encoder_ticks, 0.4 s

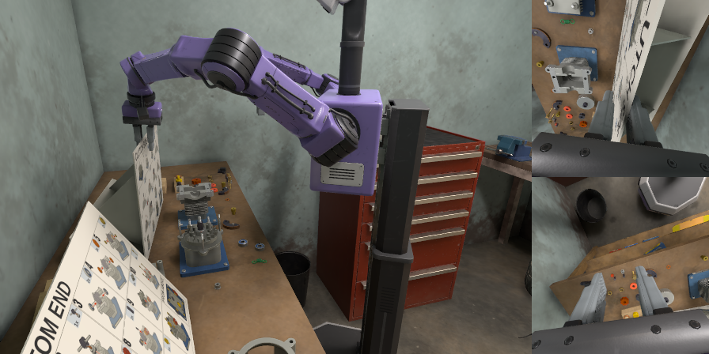R joints 122 73 84 112 -17 -140 72, 419 -329 318, 0 0 -100, -39 92 0, 42. L joints 140 35 41 84 -23 -81 -14, 589 224 303, 19 -17 -97, 89 44 10, 21. Torso joints 786. Base. Camera 0 1001 534, 27 -90 -34, -96 -28 -1
3439,2882,3001,3324,1850,451,2873,42,3643,2451,2515,3004,1789,1124,1892,21,786,0,0,2048

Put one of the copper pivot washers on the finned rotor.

3440,2883,3001,3325,1851,449,2874,42,3574,2420,2538,2881,1778,1104,1841,29,785,0,0,2048
